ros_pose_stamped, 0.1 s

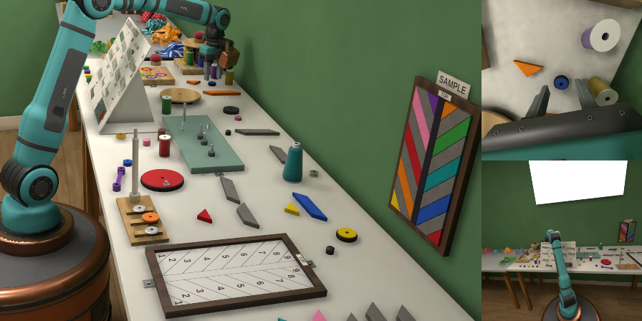R 822 134 37, 0 0 -100, 100 8 0, 49. Base. Camera -451 -1692 690, 57 71 -41, 80 -59 8
pose: {position: {x: 0.8224, y: 0.1341, z: 0.0366}, orientation: {x: 0.680, y: 0.733, z: 0.001, w: 0.002}}
gripper: {position: 0.0492}
base: {forward: 0.0000, left: 0.0000, turn_left: 0.000}

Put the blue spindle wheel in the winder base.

pose: {position: {x: 0.8214, y: 0.1334, z: 0.0202}, orientation: {x: 0.680, y: 0.733, z: 0.001, w: 0.002}}
base: {forward: 0.0000, left: 0.0001, turn_left: 0.000}
